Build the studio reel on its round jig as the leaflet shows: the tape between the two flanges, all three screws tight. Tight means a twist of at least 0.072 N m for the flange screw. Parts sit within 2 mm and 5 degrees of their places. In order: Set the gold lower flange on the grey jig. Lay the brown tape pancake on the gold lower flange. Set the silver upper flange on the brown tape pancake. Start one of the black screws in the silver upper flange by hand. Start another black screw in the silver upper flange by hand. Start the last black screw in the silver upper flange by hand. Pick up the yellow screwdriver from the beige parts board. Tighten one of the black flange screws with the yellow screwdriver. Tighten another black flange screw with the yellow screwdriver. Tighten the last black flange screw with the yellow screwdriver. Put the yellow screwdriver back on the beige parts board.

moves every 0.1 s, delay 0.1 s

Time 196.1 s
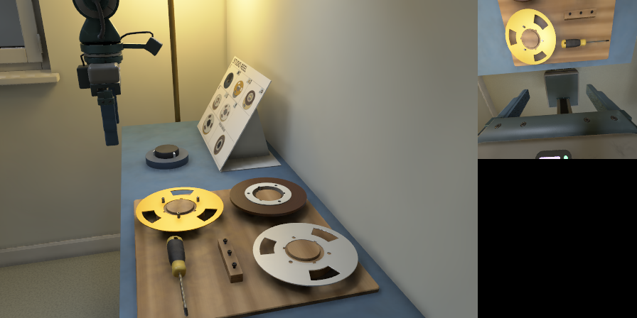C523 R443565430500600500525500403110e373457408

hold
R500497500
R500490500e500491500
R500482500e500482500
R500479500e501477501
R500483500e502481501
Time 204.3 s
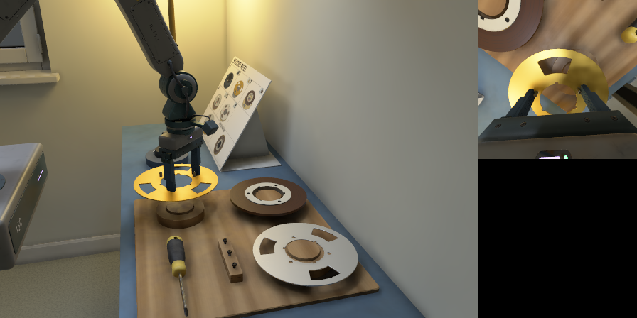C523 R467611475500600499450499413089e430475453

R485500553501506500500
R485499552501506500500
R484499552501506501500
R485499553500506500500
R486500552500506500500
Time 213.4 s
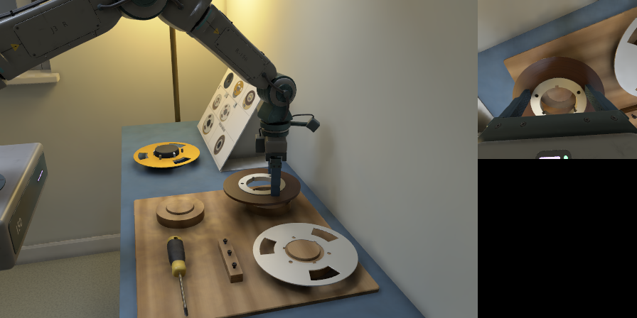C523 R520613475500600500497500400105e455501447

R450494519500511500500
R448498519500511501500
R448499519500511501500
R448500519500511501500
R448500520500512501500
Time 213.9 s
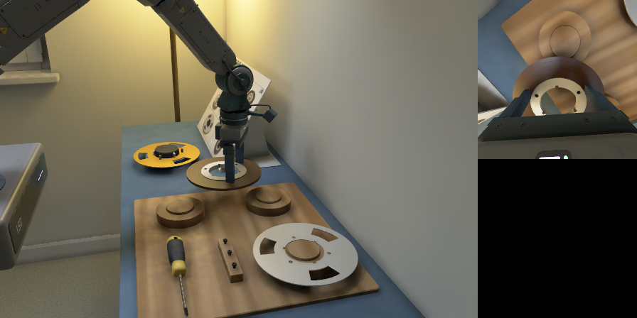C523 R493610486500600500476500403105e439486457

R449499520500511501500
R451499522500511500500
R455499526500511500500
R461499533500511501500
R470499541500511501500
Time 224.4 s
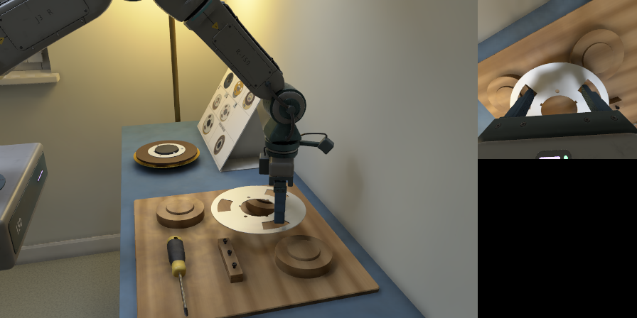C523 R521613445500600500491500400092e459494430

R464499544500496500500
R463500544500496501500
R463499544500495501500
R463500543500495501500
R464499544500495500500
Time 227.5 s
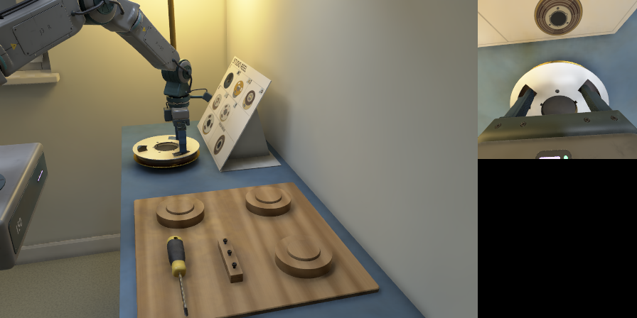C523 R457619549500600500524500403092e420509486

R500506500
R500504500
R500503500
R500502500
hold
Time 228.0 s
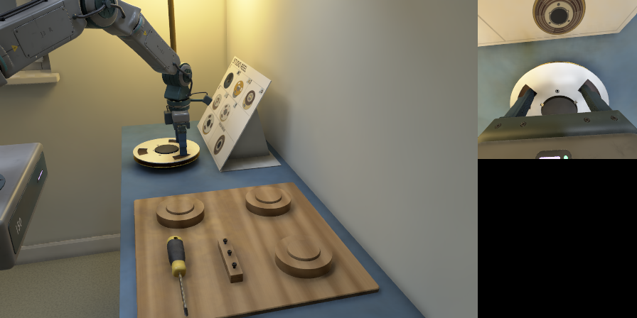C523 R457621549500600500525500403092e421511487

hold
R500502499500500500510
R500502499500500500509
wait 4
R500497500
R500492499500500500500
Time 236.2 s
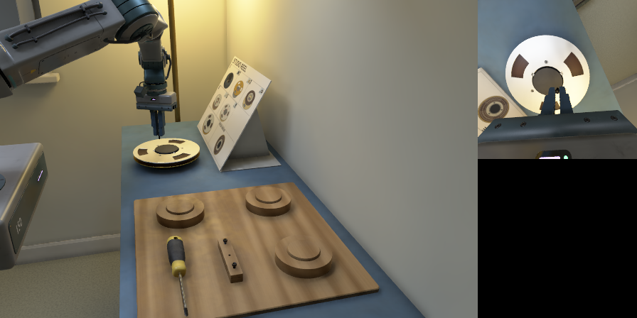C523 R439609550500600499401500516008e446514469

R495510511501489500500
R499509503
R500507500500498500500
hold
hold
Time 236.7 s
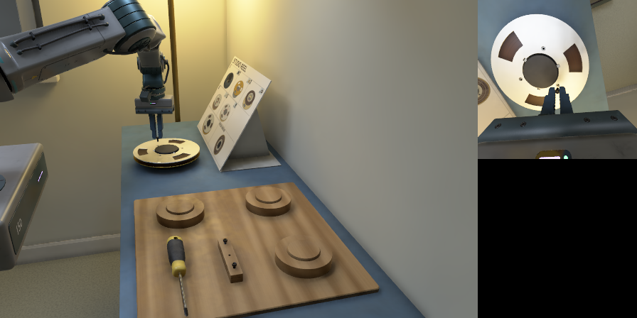C523 R437614555500600500400500500008e443521474

hold
R500500500
hold
R500502500
R500504499
R499506499
R499506499500502500500
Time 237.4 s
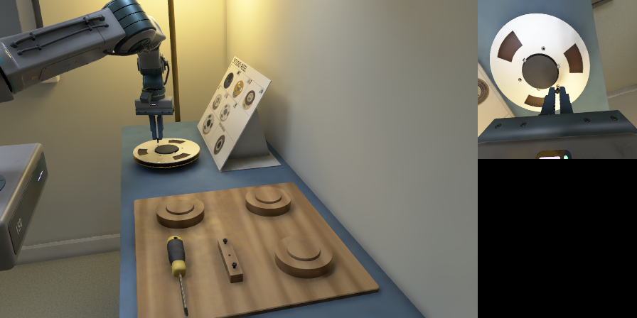C523 R437615555500600500400500500008e443521474

R499506500500510500500
R500505500500519500500
R500504500500524500500
R500503500500523500500
R500502500500515500500
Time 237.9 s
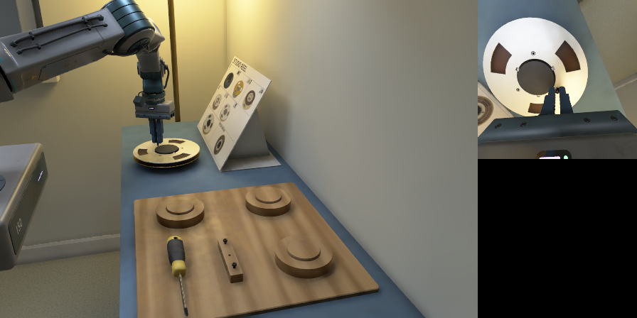C523 R437617555500600500403500525008e442521475

hold
hold
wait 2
R500502500
R500504500500503500500
R500504500500515500500
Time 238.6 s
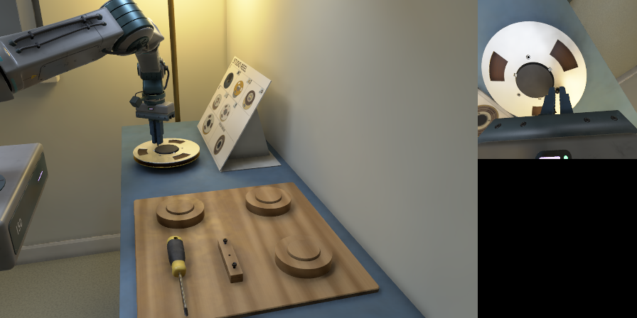C523 R437618555500600500406500534008e441521476

R500502500500529500500
R500501500501545500500e496494502
R500501500501556500500
R500501500500561500500
R500501500500562500500
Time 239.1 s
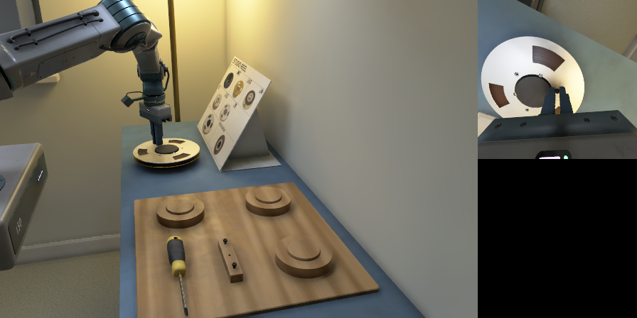C523 R437619555500600500440499580008e440519477

R499501500500562500500
R499501500500562500500
R499501500500562500500e489493507
R499501500500562500500
R499501500500562501500
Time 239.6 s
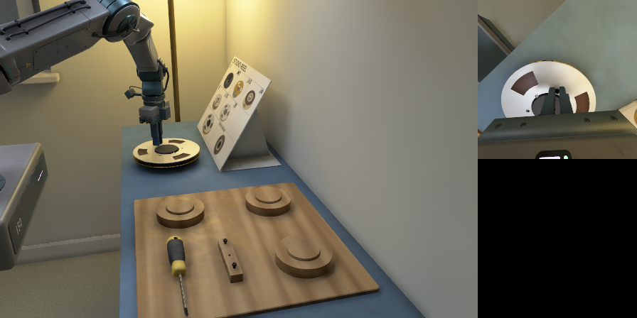C523 R437619555500600500542500591008e434514480

R500501500500562501500
R500501500500563500500
R500501501500563500500
R500501501500562500500
R500501501501562500500
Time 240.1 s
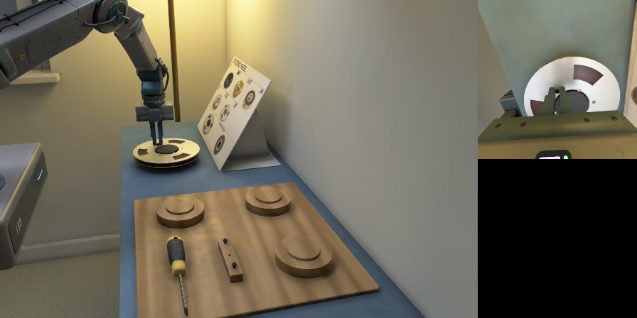C523 R437619555500600500600500505008e427510483

R500501500501562500500
R500501500501562500500
R500501500500562501500
R500501500500562501500
R500501500500562501500
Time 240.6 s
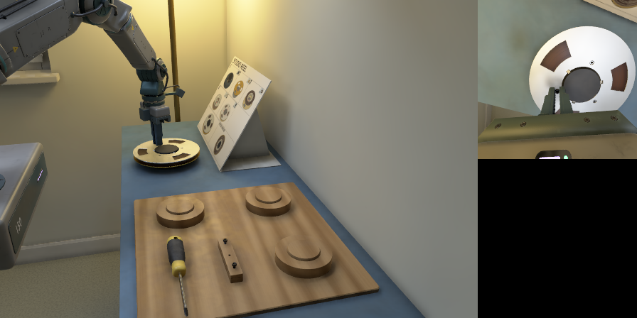C523 R437619555500600500552500414008e418508487

R500502500500562500500
R500502500500562500500e485500506
R500502500500562500500
R500502500500562500500
R499502500500562500500
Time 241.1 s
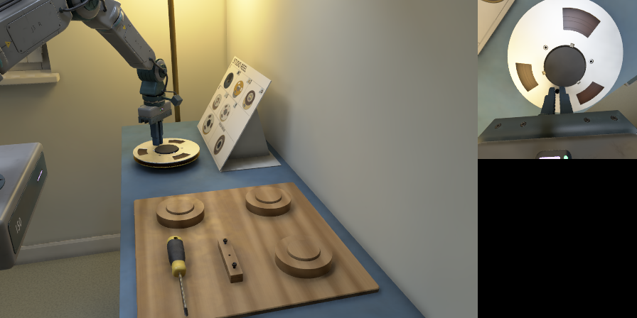C523 R437619555500600500448500414008e410507490

R499502500500562500500
R499502500500562500500
R499502500500562500500
R499502499500558500500
R499502499500538501500
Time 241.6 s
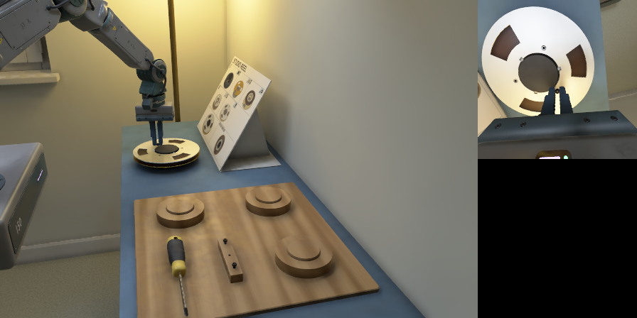C523 R438619554500600500400500505008e401508493

R499502499500516501500
hold
hold
R499502499500500500510
hold
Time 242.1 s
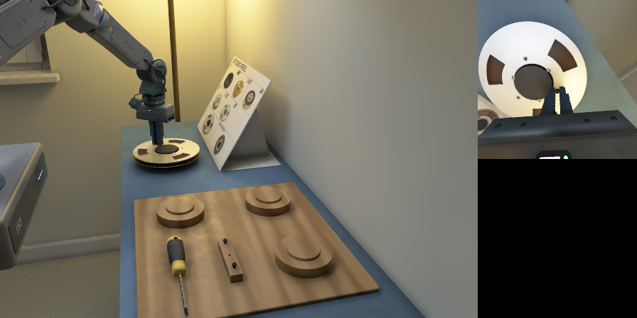C523 R438619555500600500408500539008e398509494

hold
hold
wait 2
R500498498e497500501
R501494496499498501500e495498500
R504485489500494500500e495486496
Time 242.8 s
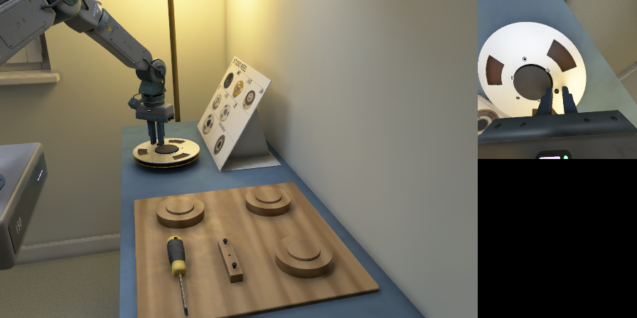C523 R437619554500600500408500539018e398509494

R509480479500489500500e500476490
R516480465500483500500
R522486452500477500500
R526492444500473500500
R527497440500471500500
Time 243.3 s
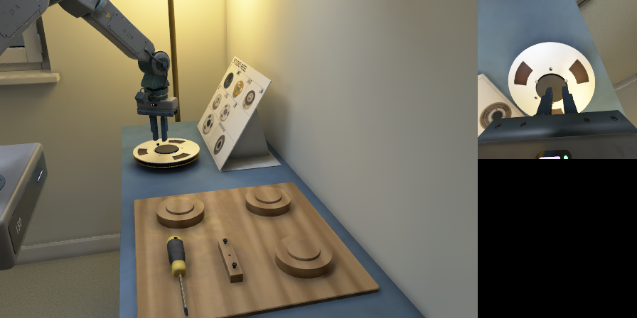C523 R443611542500600500402500518018e399497488

R527500439499470500500
R527500438499470500503
R528500438500470500500
R528500438500470500503
R528500438499470500500
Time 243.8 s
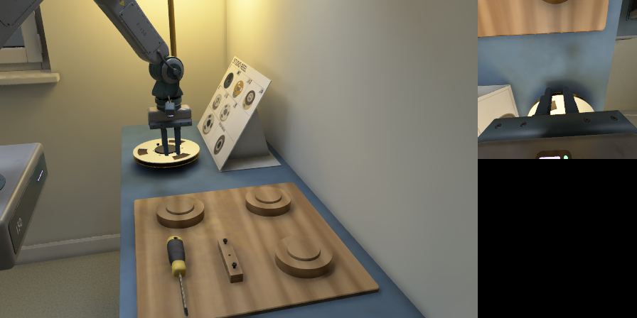C523 R458611508500600500407500462024e418482470

R527500439499471500500
R527500439500471500500
R528500438500470500500
R528500438500470499500e531492454
R527500438499470500500
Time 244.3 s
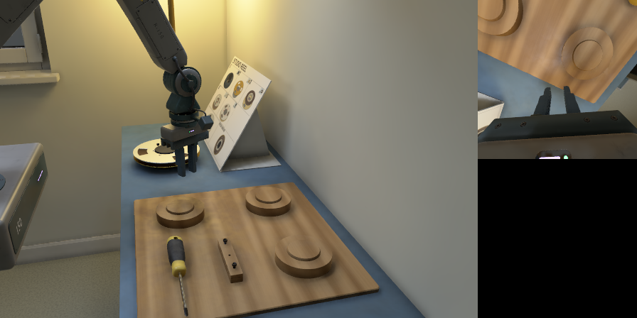C523 R470610480500600500434500425024e431477454

R528500438499470500500
R527500438499470500500
R527501438500471500500
R527503439500472500500
R525508444500473500500
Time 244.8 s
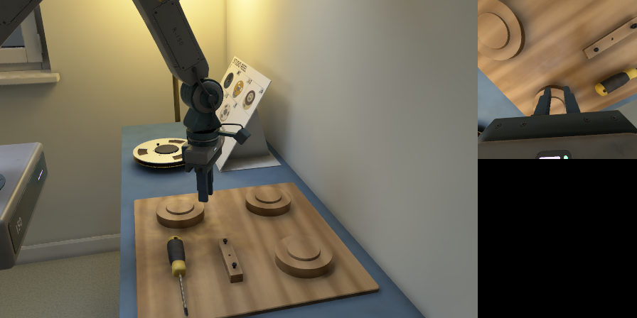C523 R484611449500600500481500402024e444475430

R522512451499476500500
R516512464499483500500
R510510477500489500500
R504505490
R501502497500498500500
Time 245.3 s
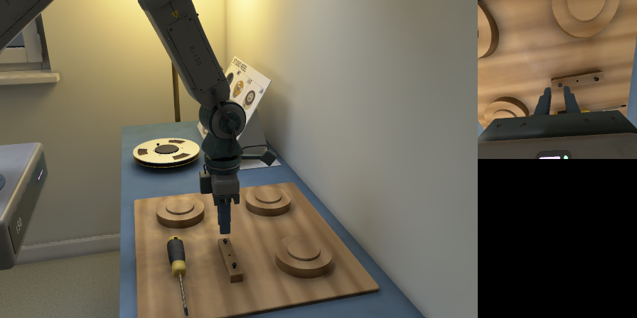C523 R493615427500600500516500401024e452480412

hold
hold
hold
R500502500
R500505500
R500508500
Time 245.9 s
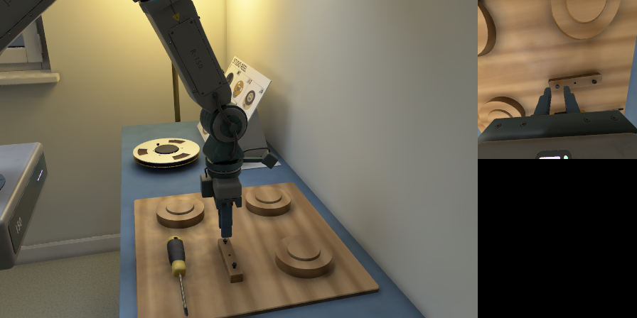C523 R494616427500600500518500402024e453481412

R500510500
R499509501
R500507501
R500505500
R500504500
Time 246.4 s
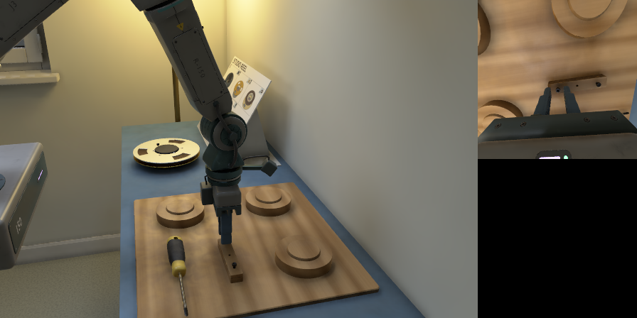C523 R494620427500600500518500402024e455484413

hold
hold
R500500500500500499476
hold
R500500500500500500500
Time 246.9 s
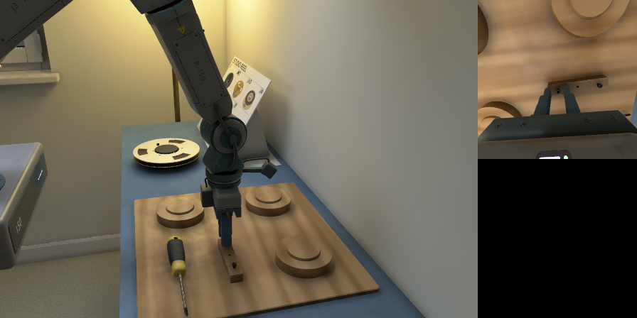C523 R494621427500600500518500402023e455484413

hold
hold
hold
R500496501
R499490503500497500500
R496481510500489500500
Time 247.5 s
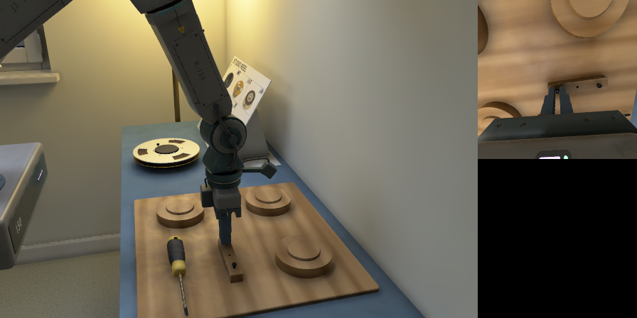C523 R494621427500600500518500402008e455484413

R493475521500479500500
R489474533500466500500
R487478545500455500500
R485485552499448500500e495496508
R484493554499445500500e501503510
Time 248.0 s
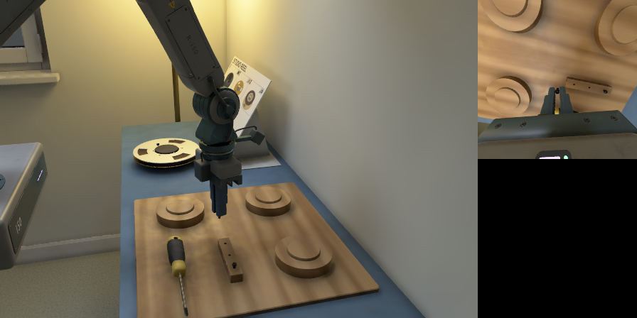C523 R490610439500600500559500419008e449477415

R483498554500444500500
R483500555500444501500
R483500555500445500500
R484500555500445500500
R484500555500445500500
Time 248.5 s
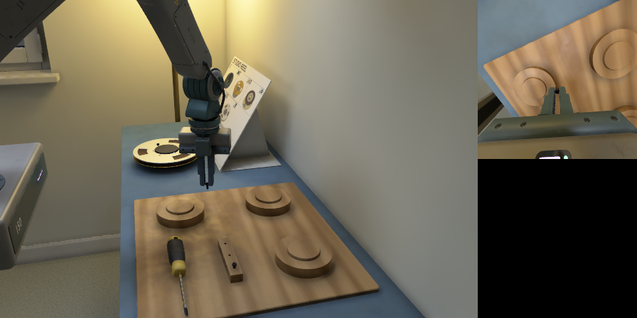C523 R481608467500600500600500503008e451481421

R483500555500444500500
R483500554500444500500
R483500554500444500500
R484500554500444500500
R483500555500444500500
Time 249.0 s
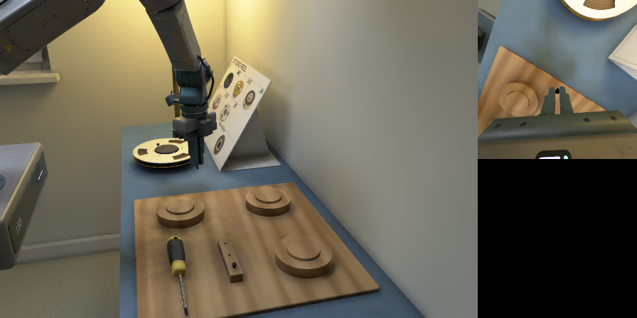C523 R473608494500600500553500585008e456491432

R483500555500444500500e507531527
R483500555500444500500e504532529
R484500554500444500500e501533532
R484500555501444500500
R483500554501444500500
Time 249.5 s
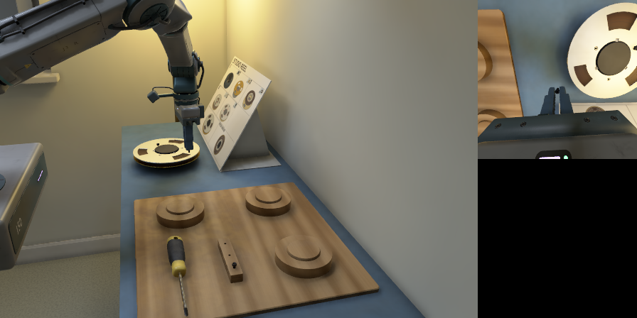C523 R465608522500600499459501591008e458506446

R484501552500446500500
R486503545500453499500
R489506536500463500500
R493509522501477500500
R497510511501488500500
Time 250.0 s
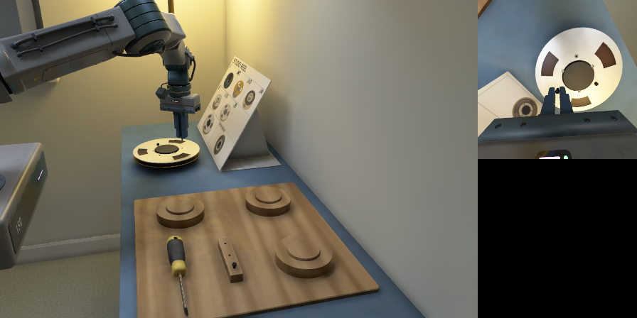C523 R457610546500600499404500529008e452521464

R499509503
R500506501
R500503500500500500500
hold
hold
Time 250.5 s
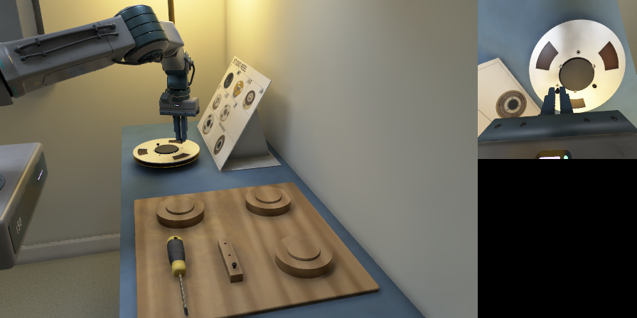C523 R457613549500600500402500519008e451525467

R500502499
R501505500
R501507500
R501508500500501500500
R500507499500509500500e501505500
R500506499500517500500e500504502
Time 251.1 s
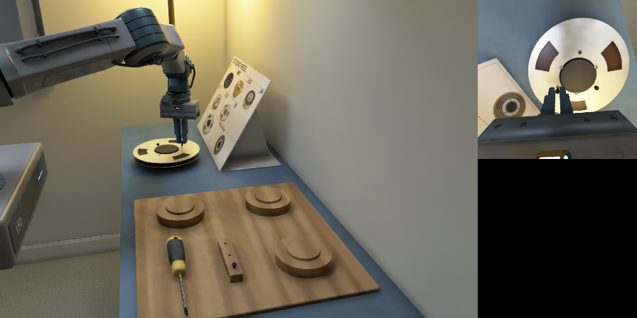C523 R457616549500600500402500519008e451526467

R500505500500523500500e499501500
R500503500500524500500e498499502
R500502500500517500500
hold
hold
